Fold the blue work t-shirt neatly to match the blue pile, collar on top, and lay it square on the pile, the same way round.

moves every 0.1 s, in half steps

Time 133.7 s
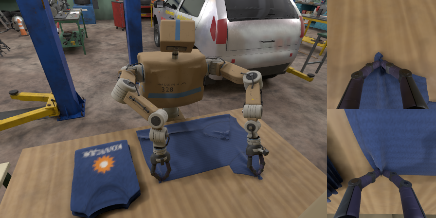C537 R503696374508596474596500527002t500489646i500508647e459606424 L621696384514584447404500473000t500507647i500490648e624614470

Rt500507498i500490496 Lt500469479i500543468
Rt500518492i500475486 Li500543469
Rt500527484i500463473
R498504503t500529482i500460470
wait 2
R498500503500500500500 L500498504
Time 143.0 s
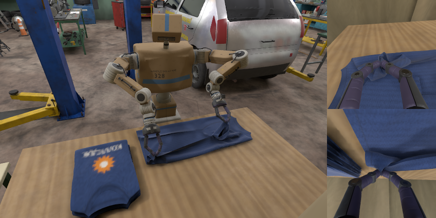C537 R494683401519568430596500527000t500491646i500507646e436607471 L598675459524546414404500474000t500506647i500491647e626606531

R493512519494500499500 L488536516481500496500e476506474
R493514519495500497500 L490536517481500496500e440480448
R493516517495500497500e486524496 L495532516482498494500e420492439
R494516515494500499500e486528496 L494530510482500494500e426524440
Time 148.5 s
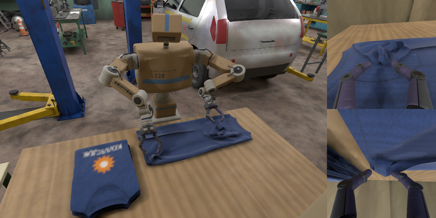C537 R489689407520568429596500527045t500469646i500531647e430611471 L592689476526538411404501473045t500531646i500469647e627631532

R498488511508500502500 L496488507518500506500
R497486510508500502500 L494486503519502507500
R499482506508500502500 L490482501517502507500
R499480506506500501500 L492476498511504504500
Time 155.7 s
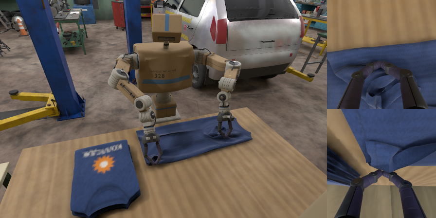C537 R493691393518575436596499527000t500495646i500508646e441614470 L596690443511590459404500473000t500504644i500494645e612618518

R491498523503500502500 L492502537506500501500
R491500523503500502500 L492502537506500501500
R491500523504500500500 L492502537506500501500t500474484e511494509
R491498523504500500500t500508496i500490495 L494502538506500501500e509484508
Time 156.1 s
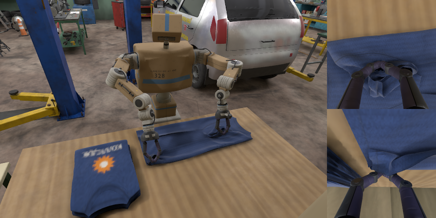C537 R492691397518577438596499527000t500495646i500508646e438613470 L594691450511592462404500473000t500503644i500494645e615617520

R491500523506500501500t500519490i500474485 L494500538508500502500e508482507
R490502524506500501500t500528482i500462473 L494500538508500502500e508482507
R490502524506500501500t500527482i500462472 L493502540508500502500t500474483
R491500523505500503500 L493500540508500502500
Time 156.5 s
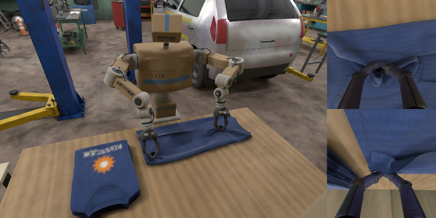C537 R490692402517579441596499527000t500498644i500508646e436612471 L593692458509594466404500473000t500503645i500494645e617614522

R489504523505500503500i500461472 L493500540508500502500e508492507
R490504522506500501500t500527483e498500499 L494500538508500502500e504484505
R490504522506500501500e501498498 L494500538508500502500e506488506
R490504522506500501500e501498498 L495502536508500502500e502490504
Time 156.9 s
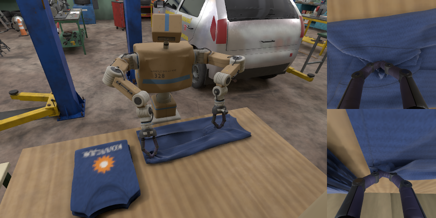C537 R488693406516582444596500527000t500498645i500508646e435611471 L592693465508595471404500473000t500503645i500494645e619611524

R489500519506500501500 L497500533508500502500e500480504
R489502519t500526482 L495500532508500502500
R490502517503500502500 L495498532508500502500
R491498516503500502500 L496496530508500502500e501488503
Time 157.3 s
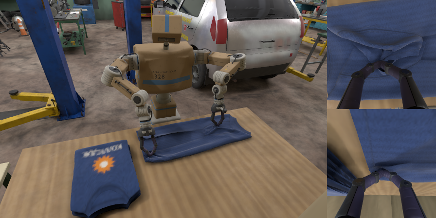C537 R486694409515583447596500527000t500498645i500508646e432611471 L591693472507597476404500473000t500503645i500494645e620608526

R489500519506500501500 L496500530508500502500e499486502
R489500519 L496500530508500502500e501488503
R488500521504500500500 L495500532508500502500
R488498521503500502500 L495498532506500501500
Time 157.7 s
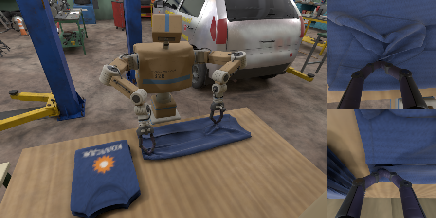C537 R484695413515585450596499527000t500498645i500508646e430610471 L590694478505598481404500473000t500503645i500494645e621606527

R486498520505500503500 L495498532506500501500
R489498519 L496498530506500501500e502492504
R488498521504500500500 L496498530506500501500e501490503
R488498521504500500500 L497498528506500501500e501490503
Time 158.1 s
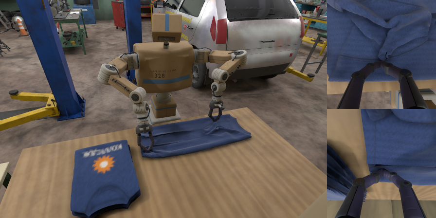C537 R481695417514587452596499527000t500498645i500508646e428609472 L590694484504599485404500473000t500503645i500494645e622604528

R490498513 L498498520e499492502
R496498507502500501500
hold
L499496502
hold
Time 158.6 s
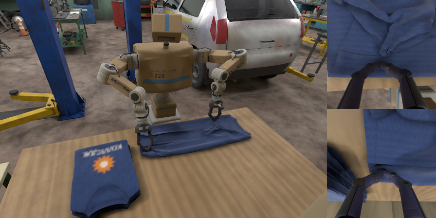C537 R481695418513587453596499527000t500498645i500508646e427608472 L589694485504599487404500473000t500503645i500494645e622603529

R499498502 Lt500475484i500538473
R501498498 L499492502t500486490i500526483
R502498497 L499488502t500509499i500499497
R501498494498500499500 L499484502497500501500t500525501i500479501
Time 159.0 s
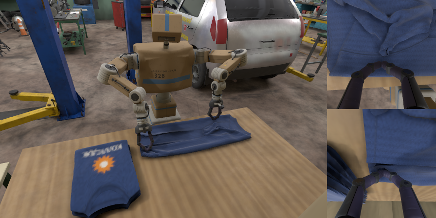C537 R481695417513587453596499527000t500498645i500508646e428608472 L589693485504599486404500473000t500509644i500494644e622603529

R502498492496500500500 L502482501496500500500t500525502i500475503
R503498490496500500500 L502480501t500517502i500479503
R504498489 L502478501497500498500i500491501
R504498489497500498500 L503476499t500501500
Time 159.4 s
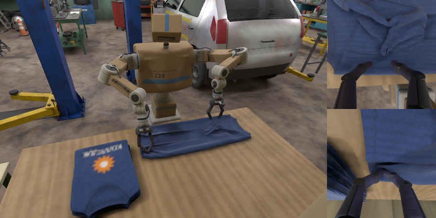C537 R482695414514586451596500527000t500498645i500508646e428609472 L590689485505599483404500473043t500530646i500471647e623601530

R505498487495500497500 L504476500497500498500
R504498486494500499500 L505476499496500500500t500499500
R505498484496500500500 L506474497494500499500e499480509
R506498485496500500500 L508474498494500499500i500501500e498476511
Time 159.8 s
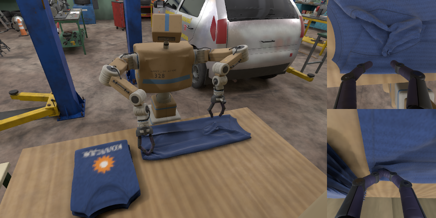C537 R483695411514584449596500527000t500498645i500508646e429610471 L591684484505598480404500473042t500529646i500471647e624598532

R506498485494500499500 L511476497492500498500t500499500e498478511
R506498485494500499500 L515478495492500498500
R505498484495500497500 L518478492490500497500
R505498487497500498500 L522480490490500497500
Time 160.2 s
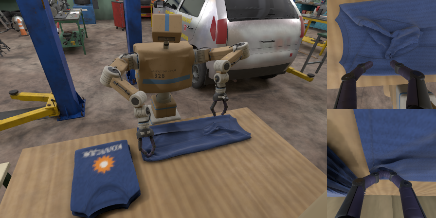C537 R484695407516583446596499527000t500498645i500508646e431612471 L595680482507596474404500473040t500529646i500472647e625594535

R505496487496500500500 L525482489490500497500
R505496487496500500500 L526484487490500497500
R503498488497500498500 L526484487490500497500
R503498490497500498500 L524486486490500497500
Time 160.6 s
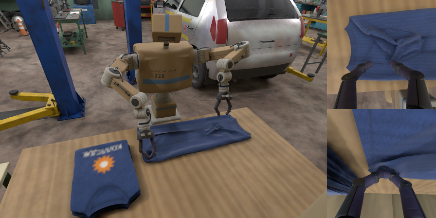C537 R485695404516581444596499527000t500498645i500508646e432613471 L600677479509594468404500473040t500528646i500472647e627594539

R504498493496500500500 L523488488492500498500
R503498495496500500500 L519490491494500499500
R501496494 L516490493494500499500
R499496497
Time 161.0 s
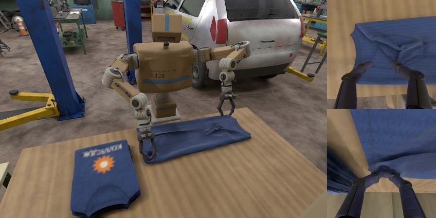C537 R486695403516580442596500527000t500498645i500508646e433613471 L604676477510593464404500473040t500528646i500472647e629594541

L502496501
hold
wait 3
L497498501
hold
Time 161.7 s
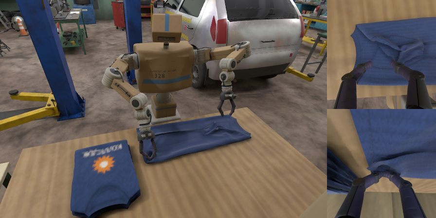C537 R486695403516580442596500527000t500498645i500508646e433613471 L604676477510593464404500473040t500528646i500472647e630594541

hold
hold
R499494502t500522485i500465476 L505498491t500495500i500506500
R499492502t500503495i500485490 L513500478498500499500
R499490502503500499500t500479501i500512500 L521502468497500498500t500495500i500506500
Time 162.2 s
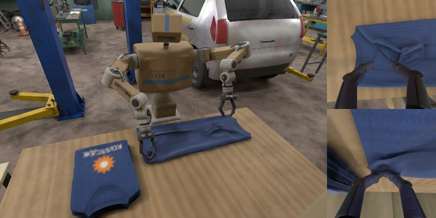C537 R486695403516580442596500527000t500497645i500507646e433613471 L605676474510593464404500473033t500525646i500476647e629595540

R498488503t500473501i500523501 L524502463494500499500t500495500i500506500
R497484505502500501500t500477502 L526504460494500499500t500495500i500506500
R497480505502500501500t500488500e510486499 L530508457494498499500t500495500i500506500
R499476506503500502500t500496500 L529510454492498498500t500495500i500506499
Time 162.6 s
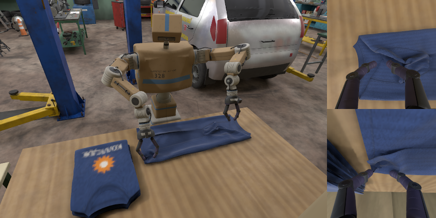C537 R486692403516581443596500527041t500471646i500528646e433611471 L611677465511591461404500473020t500519646i500482647e629597538

R498474508504500500500 L526512460492500498500t500495500i500506499
R497474510504500500500 L520514466490500497500t500495500i500506500
R497470510504500500500 L518516469490500497500t500495500
R496466514511500504500 L511518477t500495500i500505500
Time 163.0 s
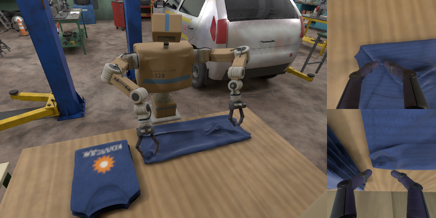C537 R485687404516583446596499527044t500469646i500530647e433607471 L616681457512589456404500473007t500512646i500489647e628601535

R494464518519500507500 L510520483494500499500t500495500i500505500
R494460526522500506500 L505524487494500499500t500495500i500506500
R493460535522500506500 L506526490t500497500i500502500
R492458542522500506500 L503528490497500498500t500492497i500512495
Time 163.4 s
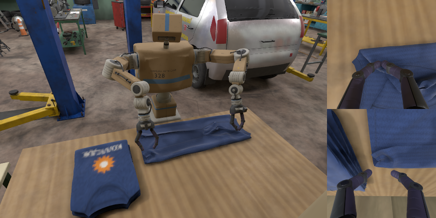C537 R484680409512590458596499527044t500469646i500530647e435601473 L618686454513588453404500473000t500508646i500493647e628605534

R492460542522500506500 L502526492t500482491i500526485
R491464539519500507500 L500526496496500500500t500480488i500530481
R492466537516500505500 L501522498496500500500t500487493i500521489
R494470534513500505500 L499520502t500494497i500510495
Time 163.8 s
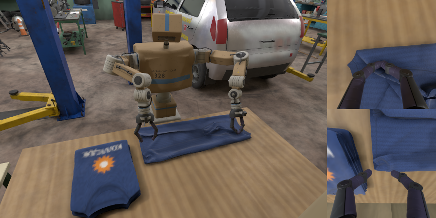C537 R483673417509595470596499527044t500469646i500530647e437596474 L618692452513586452404500473000t500505645i500495646e628608533

R493476528511500504500 L499514502498500499500t500486492i500523486
R496484519 L499508502498500499500t500475484i500536473
Lt500472482i500539470
Lt500473483
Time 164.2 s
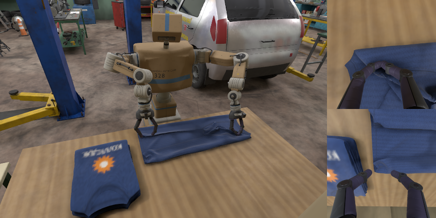C537 R482670421507596474596500527044t500469646i500530647e437594475 L618695452514586451404500473000t500505645i500495646e628610532

hold
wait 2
R498500503
hold
R496498502
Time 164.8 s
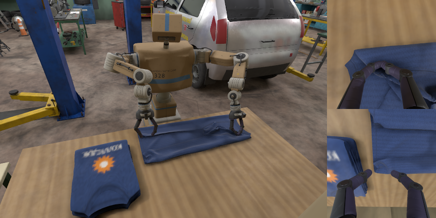C537 R482670421507596475596500527044t500469646i500530647e437594475 L618695452514586451404500473000t500505645i500495646e628610532

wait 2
R498498503
L500496500
L499496497498500499500
L501498494
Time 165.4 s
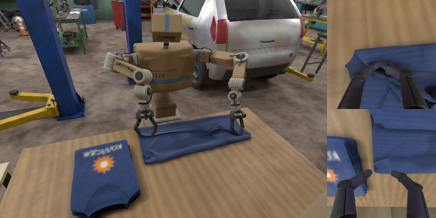C537 R482670421507596475596500527044t500469646i500530647e437594475 L619695451514586450404500473000t500505645i500495646e628610532

L502498492498500499500
L504498489498500499500
L504496486496500500500
L504496486
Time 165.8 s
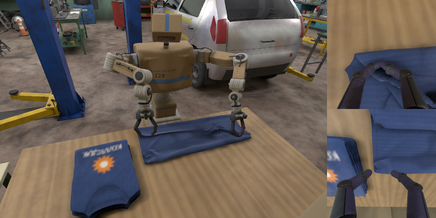C537 R482670421507596475596500527044t500469646i500530647e437594475 L620695449514585449404500473000t500505645i500495646e627611531

L505496484497500498500
L506498482497500498500
L506498482497500498500
L506496482496500500500
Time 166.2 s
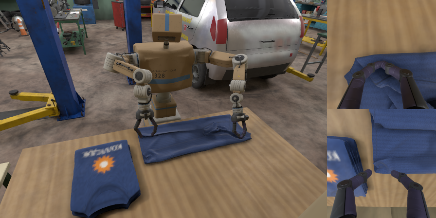C537 R482670421507596475596500527044t500469646i500530647e437594475 L621695445515584447404500473000t500505645i500495646e625612530

L506496482496500500500
L506496485497500498500
L505498484497500498500
L504498486496500500500
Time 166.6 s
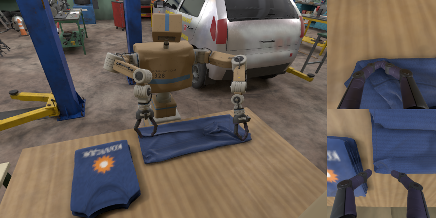C537 R482670421507596475596500527044t500469646i500530647e437594475 L622695441516582445404500473000t500505645i500495646e624613528

L503498488
L503496490497500498500
L502496492
L502496497498500499500
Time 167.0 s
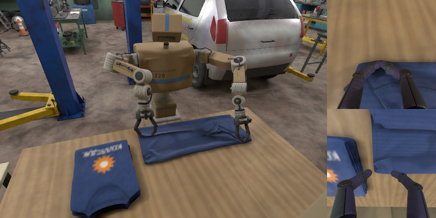C537 R482670421507596475596500527044t500469646i500530647e437594475 L623695438516581444404500473000t500505645i500495646e623614527

hold
hold
hold
L501498498t500478486i500534476
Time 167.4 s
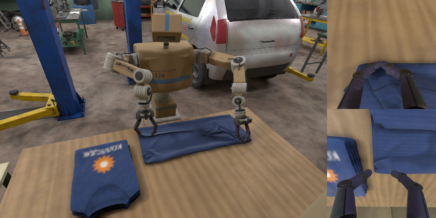C537 R482670421507596475596500527044t500469646i500530647e437594475 L624695438516581444404500473000t500505645i500495646e623614527

R500498504 L502498497t500496495i500513490
L501496494498500499500t500518501i500486500
R501498505 L500496496t500524501i500475501
R503498506 L500496496t500521502
